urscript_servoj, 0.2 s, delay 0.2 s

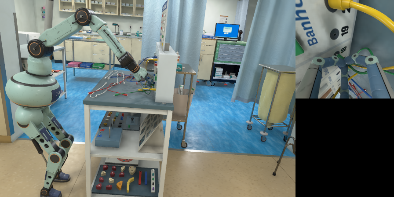R joints 10 42 87 86 27 114, 703 -17 930, 65 33 -68, -75 43 -51, 2, tips 0 -6 131, 10 2 133, -9 4 134. Torso joints 274. Base. Camera 667 -1475 1336, 2 94 -33, 100 1 7
servoj([0.1744, 0.7386, 1.5193, 1.5061, 0.4675, 1.9919])
rq_move(252)
set_thumb([0.000, -0.006, 0.131])
set_index([0.010, 0.002, 0.133])
set_middle([-0.009, 0.004, 0.134])
set_torso([0.274])
set_base([0.000, 0.000, 0.0000])

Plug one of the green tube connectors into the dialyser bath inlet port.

servoj([0.1727, 0.7457, 1.5061, 1.4977, 0.4656, 2.0036])
rq_move(255)
set_thumb([0.000, 0.000, 0.127])
set_index([-0.005, -0.003, 0.122])
set_middle([0.006, -0.004, 0.122])
